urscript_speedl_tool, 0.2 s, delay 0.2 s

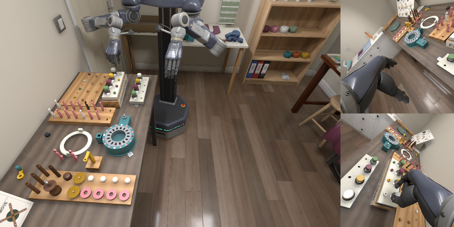R -325 614 1021, 0 100 0, -17 0 -98, 11, tips 15 28 124, 15 64 125, 6 44 74, -10 40 66, -21 39 59. L 6 531 831, 0 100 0, 27 0 96, 96, tips 15 12 123, 21 -106 124, 4 -106 125, -13 -107 122, -28 -104 102. Base. Camera 1629, 1 72 69, 100 -1 0

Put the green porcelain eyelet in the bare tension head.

speedl(in_tool([-0.227, 0.100, 0.001, -0.01, -0.02, -0.06]), a=5) # right
rq_move(220) # right
set_thumb([0.000, 0.000, 0.000]) # right
set_index([0.002, 0.005, -0.001]) # right
set_middle([0.000, 0.000, 0.000]) # right
set_ring([0.000, 0.000, 0.000]) # right
set_little([0.000, 0.000, 0.000]) # right
speedl(in_tool([0.000, 0.000, 0.000, 0.00, 0.00, 0.00]), a=5) # left
rq_move(0) # left
set_thumb([0.000, 0.000, 0.000]) # left
set_index([0.000, 0.000, 0.000]) # left
set_middle([0.000, 0.000, 0.000]) # left
set_ring([0.000, 0.000, 0.000]) # left
set_little([0.000, 0.000, 0.000]) # left
set_base([0.000, 0.000, 0.00])
